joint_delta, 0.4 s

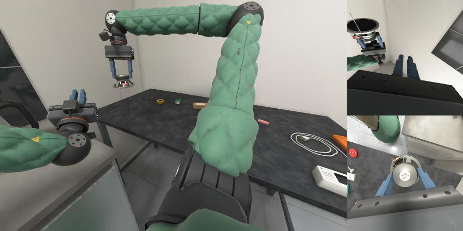R joints 13 128 -2 110 143 -91 82, 511 -536 283, -9 23 -97, 93 38 0, 63. L joints 124 -1 -111 123 -15 -84 128, 544 -348 249, 61 -67 43, 72 69 7, 12. Torso joints 491. Camera 91 -92 378, 31 -82 -48, -94 -35 0

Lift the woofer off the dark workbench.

R372520651451526484487490 L461477503489442424533500
